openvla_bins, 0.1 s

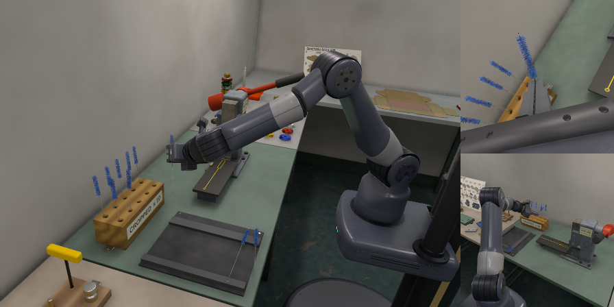R -168 16 984, -57 16 81, 82 5 57, 1. Base. Camera 660, 6 -89 -46

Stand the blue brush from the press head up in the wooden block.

122 129 118 140 121 128 0 128 128 128
